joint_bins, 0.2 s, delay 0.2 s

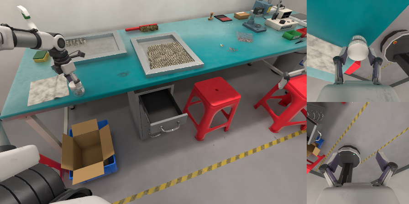R joints 132 0 61 0 -70 0, 679 -248 959, 0 0 -100, 0 -100 0, 96. L joints 144 58 79 -51 -60 -23, 489 642 814, 0 -1 -100, -21 -98 1, 56. Torso joints 516. Camera 126 35 1327, 61 29 -74, 43 -90 0

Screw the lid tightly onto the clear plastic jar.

127 128 128 126 132 129 255 131 127 129 127 126 130 123 128
